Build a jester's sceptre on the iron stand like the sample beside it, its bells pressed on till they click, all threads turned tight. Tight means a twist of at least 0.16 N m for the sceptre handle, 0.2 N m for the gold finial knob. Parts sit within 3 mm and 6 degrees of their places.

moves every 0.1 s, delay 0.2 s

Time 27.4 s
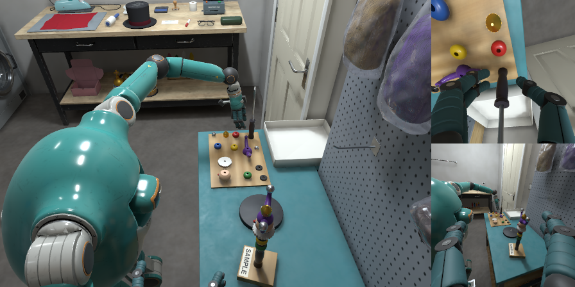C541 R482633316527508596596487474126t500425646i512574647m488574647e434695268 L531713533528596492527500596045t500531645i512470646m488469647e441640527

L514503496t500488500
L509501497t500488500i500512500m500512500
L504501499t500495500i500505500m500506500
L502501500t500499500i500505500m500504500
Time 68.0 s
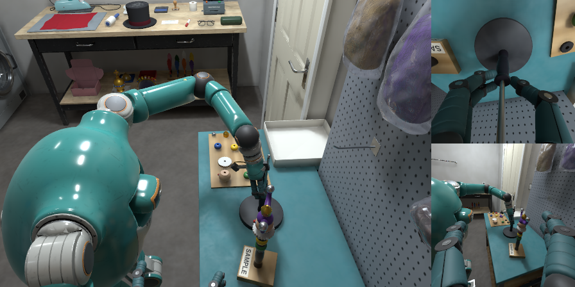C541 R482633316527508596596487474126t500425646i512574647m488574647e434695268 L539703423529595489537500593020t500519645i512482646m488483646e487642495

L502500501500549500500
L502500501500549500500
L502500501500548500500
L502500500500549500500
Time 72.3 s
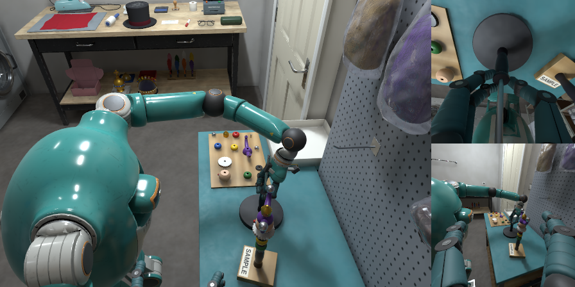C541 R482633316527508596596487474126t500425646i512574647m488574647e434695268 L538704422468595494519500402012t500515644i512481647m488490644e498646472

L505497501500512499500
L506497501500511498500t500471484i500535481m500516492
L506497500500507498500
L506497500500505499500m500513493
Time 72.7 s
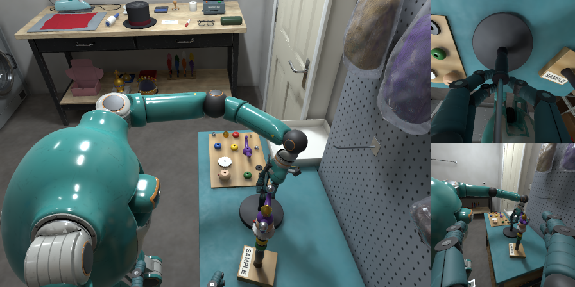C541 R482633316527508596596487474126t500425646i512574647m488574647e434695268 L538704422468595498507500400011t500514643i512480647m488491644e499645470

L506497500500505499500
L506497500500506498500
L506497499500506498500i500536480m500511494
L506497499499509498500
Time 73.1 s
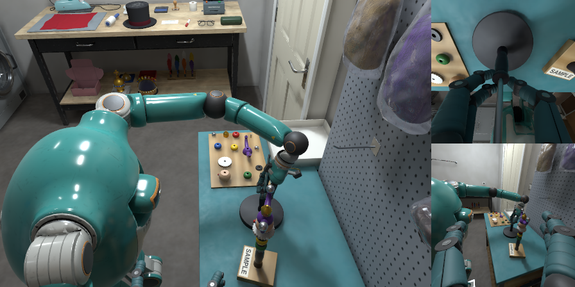C541 R482633316527508596596487474126t500425646i512574647m488574647e434695268 L538704422467594501498500400010t500514643i512480647m488493643e499645469

L506497499499513498500m500509495
L506497498500511498500
L507498498500508498500i500538479m500505498
L507498498499506497500i500539478m500499501
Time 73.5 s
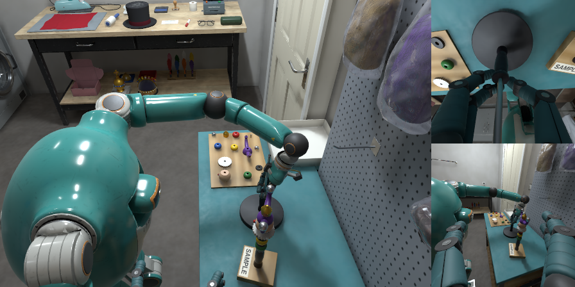C541 R482633316527508596596487474126t500425646i512574647m488574647e434695268 L537704422467594505485500401008t500513643i512480647m488496642e499645467

L507497498499506497500m500496503
L507498498499506498500
L507498498499506497500i500540477
L501501500500500500500
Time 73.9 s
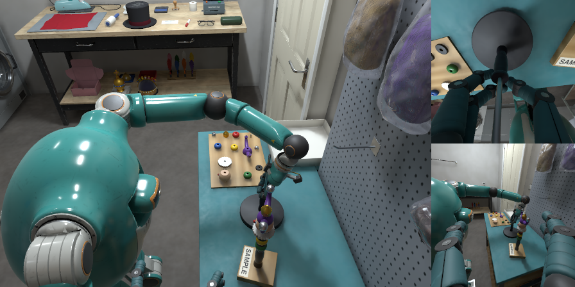C541 R482633316527508596596487474126t500425646i512574647m488574647e434695268 L537704423468594508476500403005t500512643i512479647m488501640e500645466

hold
L502500499
hold
Lt500475485i500540476m500499500
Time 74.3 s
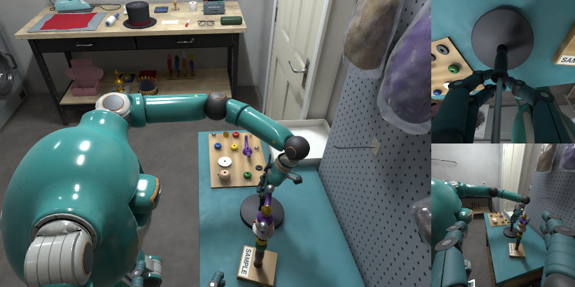C541 R482633316527508596596487474126t500425646i512574647m488574647e434695268 L537704423466594510475501403005t500511643i512479647m488498641e500645465

L501500500500500500500
hold
hold
hold
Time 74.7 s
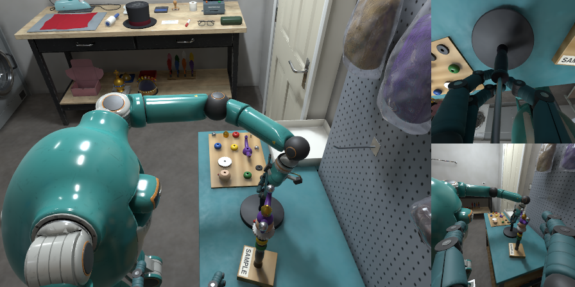C541 R482633316527508596596487474126t500425646i512574647m488574647e434695268 L537704423466594510475501403005t500511643i512480647m488498641e500645465

Lt500475486i500540476m500498502
L500500500500500500500
hold
Lm500501500
Lt500477487i500537479m500512491
Lt500485493i500524489m500508495
Lt500497499i500505499m500499501
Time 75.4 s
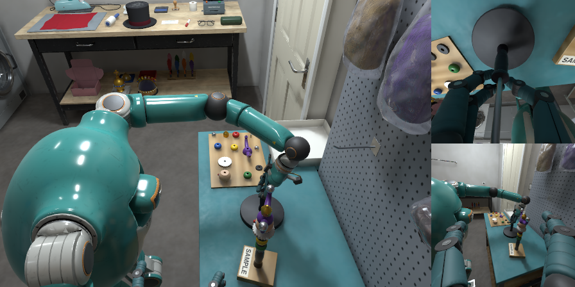C541 R482633316527508596596487474126t500425646i512574647m488574647e434695268 L537704423466593510475502403006t500511643i512480646m488496643e500645465

Lt500501500i500499500m500492505
Lt500502500i500498500m500491504
Lt500503500i500498500m500492502
Lt500507500i500496499m500487502
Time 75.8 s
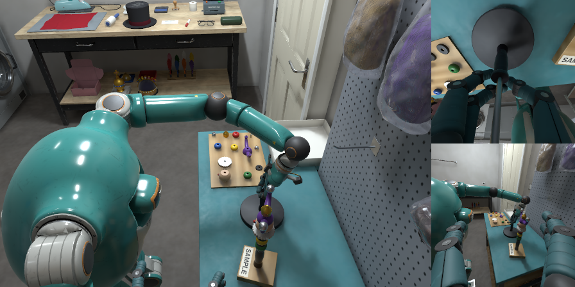C541 R482633316527508596596487474126t500425646i512574647m488574647e434695268 L537704423466594510475501403007t500512643i512478647m488499641e500644465

Lt500516501i500489499m500478502
Lt500513502i500492500m500481503
Li500497500
Lt500504501i500502500
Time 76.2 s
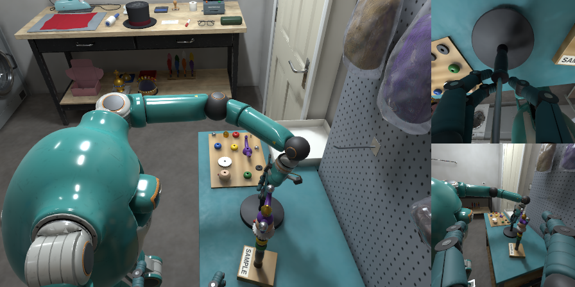C541 R482633316527508596596487474126t500425646i512574647m488574647e434695268 L537704423466594510475501403024t500520644i512473646m488486644e500645465

Li500503500m500497500
L501500499499499499500m500498500
L502500499498495499500
L501500499499488499500
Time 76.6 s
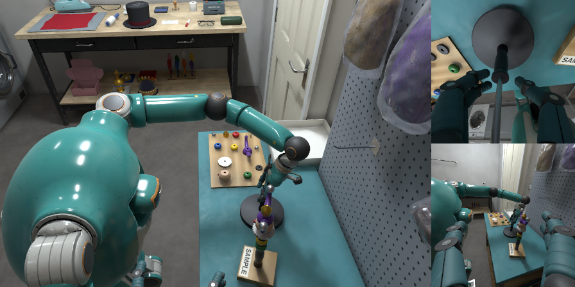C541 R482633316527508596596487474126t500425646i512574647m488574647e434695268 L537704423466594510475501403040t500529645i512470647m488473646e500645465

L501500500499477499500
L502500500499463499500
L502499500499452500500
L502499500499448500500
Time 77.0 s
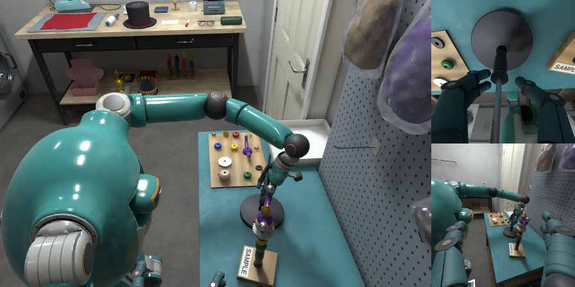C541 R482633316527508596596487474126t500425646i512574647m488574647e434695268 L538704422466594502493500400041t500529645i512471647m488472646e499645468

L502499501500446500500
L501499503500446500500
L501499503499447500500
L500499503499447500500
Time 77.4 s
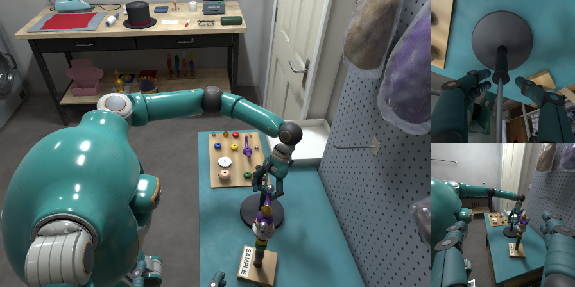C541 R482633316527508596596487474126t500425646i512574647m488574647e434695268 L539704422474594478563499423041t500529645i512471647m488472646e495647480

L499499503500447501500
L499499502500450501500
L498500501499454500500
L498500501499464500500
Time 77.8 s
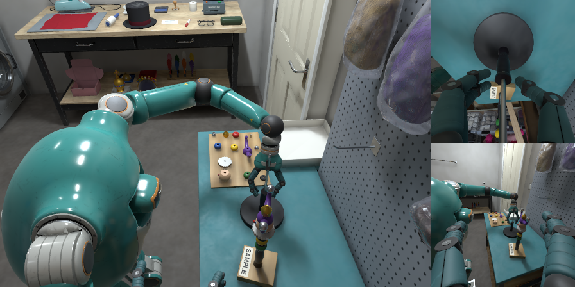C541 R482633316527508596596487474126t500425646i512574647m488574647e434695268 L540703423498594466600499491041t500529645i512471647m488472646e487646495

L499500501499476501500
L500500500500488501500
hold
hold
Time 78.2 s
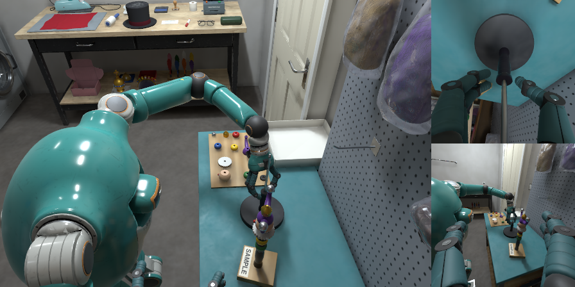C541 R482633316527508596596487474126t500425646i512574647m488574647e434695268 L539703423516593468590499543041t500529645i512471647m488472646e483644500

hold
Lt500503501i500497501m500497501
Lt500515504i500486503m500485504
Lt500528504i500472503m500470504
Lt500538500i500461500m500465501
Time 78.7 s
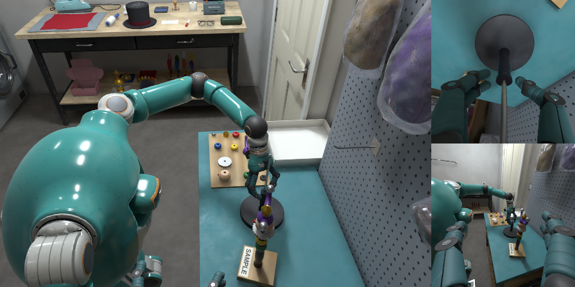C541 R482633316527508596596487474126t500425646i512574647m488574647e434695268 L539703423516594469589500546044t500531646i512470647m488470647e483644500

Lt500533497i500470498m500468497
Li500480496m500480496
Lt500509497
hold
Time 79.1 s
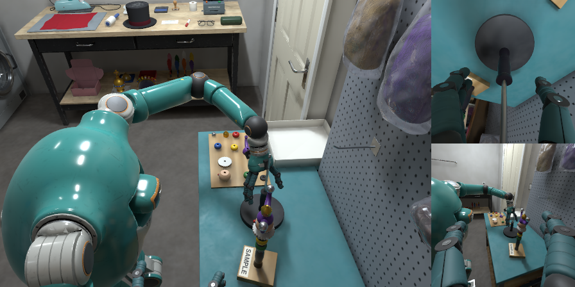C541 R482633316527508596596487474126t500425646i512574647m488574647e434695268 L539703423516594469589500546121t500571648i512432649m488432649e483644500

Lt500500499i500500499m500499499
L499499502t500491500i500509500m500509500
L498498504t500488500i500512500m500512500
L494496511t500489500i500512500m500511500
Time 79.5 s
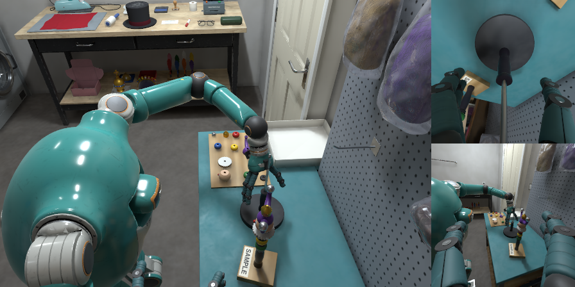C541 R482633316527508596596487474126t500425646i512574647m488574647e434695268 L539703423516594469589500546126t500574646i512428647m488427647e483644500

L489494521t500492499i500511499m500510499
L487493530499496499500t500493500i500511500m500510500
L488494537499492499500t500494500i500512500m500511500
L490498543498486499500t500494500i500513499m500511500e467488527
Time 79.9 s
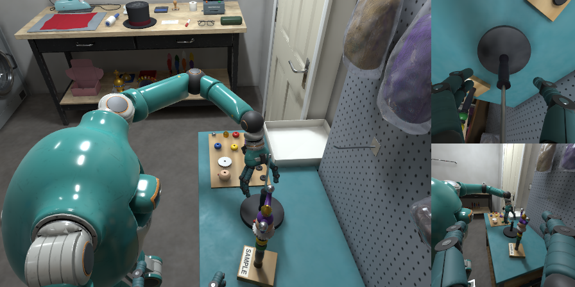C541 R482633316527508596596487474126t500425646i512574647m488574647e434695268 L536701430517594469589499546101t500561646i512443647m488442647e479643504

L494504548497479498500t500493500i500512495m500511498e464488526
L495514551497476498500t500492499i500512489m500511493
L496523551498475498500t500492500i500513486m500512488
L497528542498479498500t500491497i500511489m500512486
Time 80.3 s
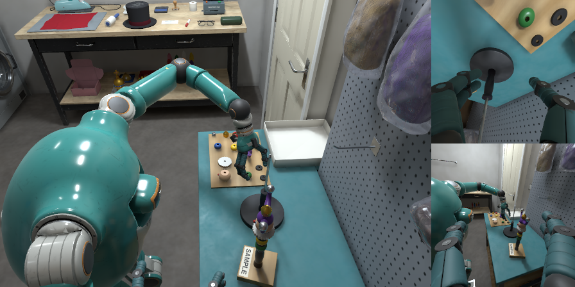C541 R482633316527508596596487474126t500425646i512574647m488574647e434695268 L533702449527592471574499567079t500553646i512459644m488455646e465638516

L498530529498485498500t500491494i500503494m500511490
L499526517499491499500t500491491i500502498m500503495
L499520508t500489487i500502499m500503498
L500512502t500489489
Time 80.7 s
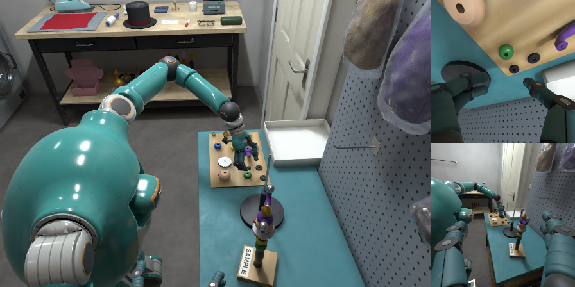C541 R482633316527508596596487474126t500425646i512574647m488574647e434695268 L532714465536590477553501585055t500542642i512470631m488470632e454639522

L500505500t500492498i500503499m500504499
L500502500t500492502i500510497m500510497
Lt500503502i500501500m500501500
Lt500501497i500498501m500498501
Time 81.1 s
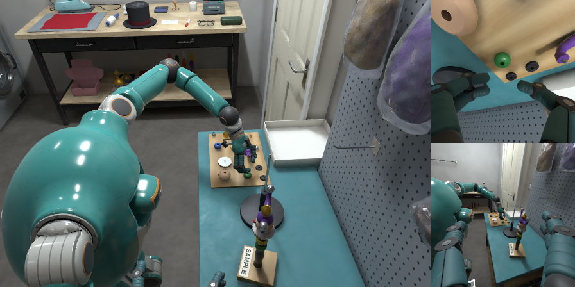C541 R482633316527508596596487474126t500425646i512574647m488574647e434695268 L532718467537590478552500586041t500530632i512472630m488472630e454641522

Lt500498495i500497501m500497501
Lt500499497i500497501m500497501
hold
Lt500501500i500499500
hold
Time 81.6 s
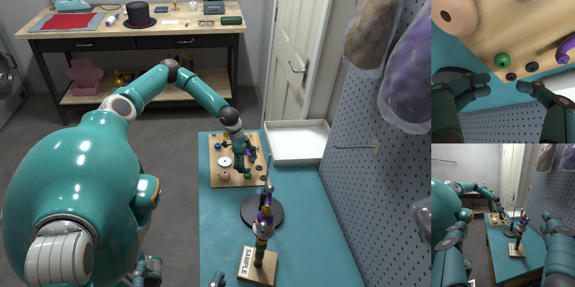C541 R482633316527508596596487474126t500425646i512574647m488574647e434695268 L532718467537590478552500586039t500529630i512473631m488473631e454642522

hold
L500501500
L500503500
L499510500
L498518500
L498523500
L499524500t500498500i500501500m500501500
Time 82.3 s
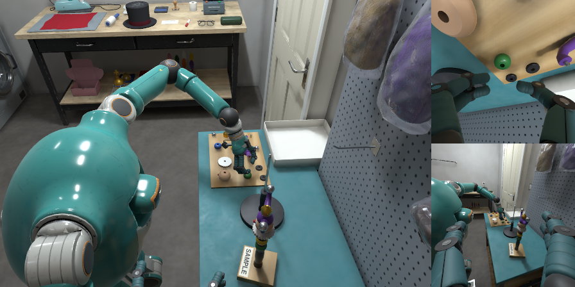C541 R482633316527508596596487474126t500425646i512574647m488574647e434695268 L532720467537590477552500586040t500529630i512472631m488472631e454643522

L499520500t500494500i500505500m500505500e503508498
L500513500e503504498
L500507500i500505500m500505500
Lt500498500i500505500m500505500
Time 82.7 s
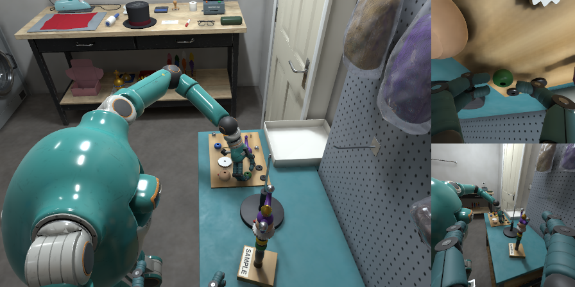C541 R482633316527508596596487474126t500425646i512574647m488574647e434695268 L531730466537590477552501586037t500527630i512473631m488473631e455647521

Lt500503500i500500501m500505500
Lt500502499i500501500m500501499
Lt500499498i500502499m500501498
Lt500497498i500503499m500501498
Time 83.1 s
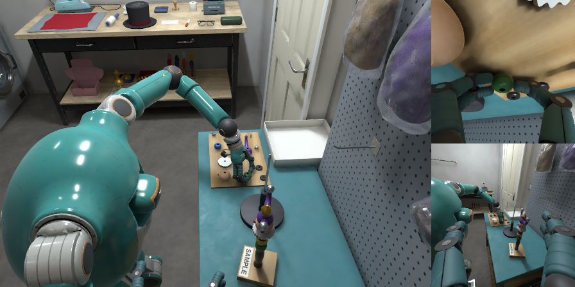C541 R482633316527508596596487474126t500425646i512574647m488574647e434695268 L531731466537590477552500586029t500524630i512478630m488479631e455648521

Lt500495499i500505499m500503499
L500499501
L500497500m500503500
L501489500i500505499
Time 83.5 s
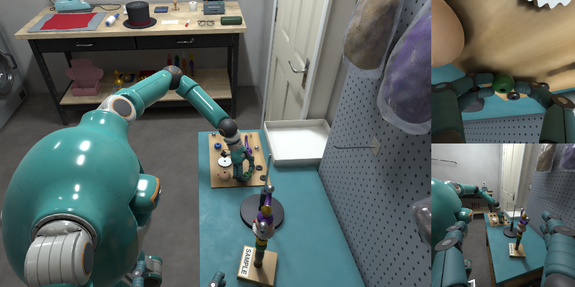C541 R482633316527508596596487474126t500425646i512574647m488574647e434695268 L531731466537590477552500586028t500524628i512478630m488480629e456648521

L501477500i500503499
L501465498
L501456495i500503499
L502450490
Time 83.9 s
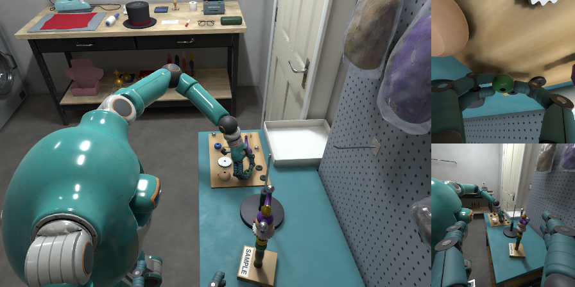C541 R482633316527508596596487474126t500425646i512574647m488574647e434695268 L531726467537590478552500586027t500524629i512479631m488481630e455645522

L503448483
L505448478e509481495
L506448474e513482493
L507447472
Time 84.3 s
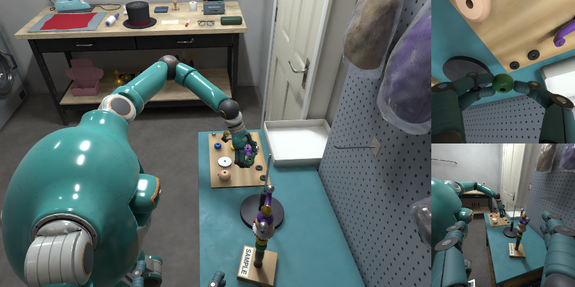C541 R482633316527508596596487474126t500425646i512574647m488574647e434695268 L532705462537590478552500586027t500524629i512479631m488481630e454637522

L507448472500501500500
L507448472
L506448472
L506450472
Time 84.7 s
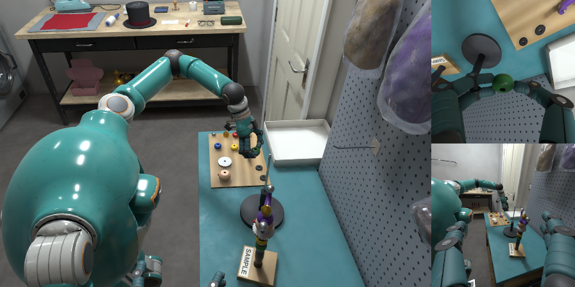C541 R482633316527508596596487474126t500425646i512574647m488574647e434695268 L535682451537590478552500585027t500524629i512479631m488481630e461630518

L506453472500501500500
L507461472e522484479
L507472473e520486479
L506484474e518492481
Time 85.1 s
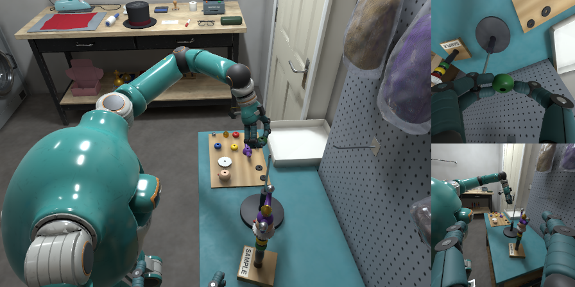C541 R482633316527508596596487474126t500425646i512574647m488574647e434695268 L537660438537590477553500585027t500523629i512479631m488481630e471624510

L505492476e516496483
L505499480499501500500e512499487
L504501485
L502503491
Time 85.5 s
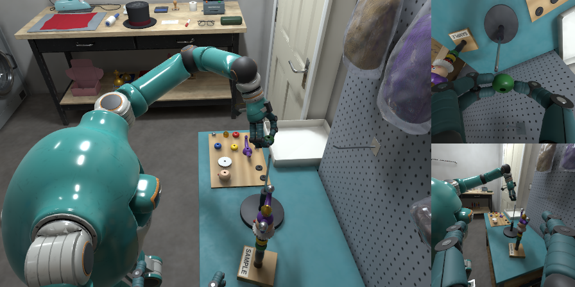C541 R482633316527508596596487474126t500425646i512574647m488574647e434695268 L539652427537590477553500585027t500523629i512479631m488481630e479620501

L501508495
L501508498
L500507500
L500504500
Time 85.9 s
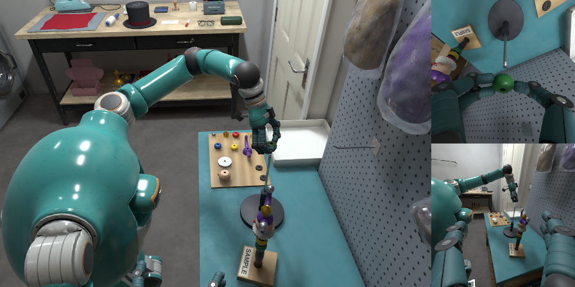C541 R482633316527508596596487474126t500425646i512574647m488574647e434695268 L540654422536590476554500584027t500523629i512479631m488481630e482620498

L500502501
hold
hold
hold
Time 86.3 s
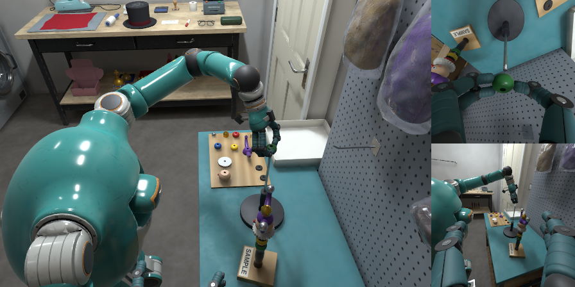C541 R482633316527508596596487474126t500425646i512574647m488574647e434695268 L541656422536590476554500584027t500523629i512479631m488481630e482621498

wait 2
L500501500501500501500
L500502500501500503500
L500503501501500504500
L501505501
L501505501
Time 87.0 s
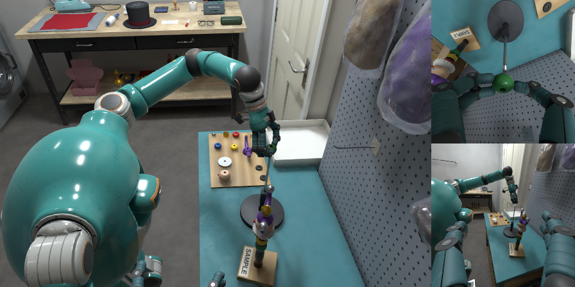C541 R482633316527508596596487474126t500425646i512574647m488574647e434695268 L540656422535591477554501584027t500523629i512479631m488481630e482621498

L500505501
L500505501
L500505500
L500505500
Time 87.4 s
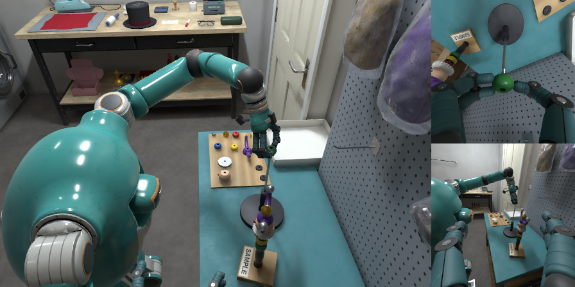C541 R482633316527508596596487474126t500425646i512574647m488574647e434695268 L541658423533592478554501584027t500523629i512479631m488481630e483622498

L500505500
L500505500
L500504500
L500504500
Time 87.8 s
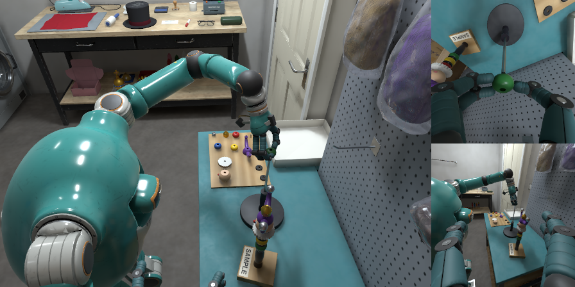C541 R482633316527508596596487474126t500425646i512574647m488574647e434695268 L541660423533592478554501584027t500523629i512479631m488481630e483623498

hold
hold
hold
L500504500
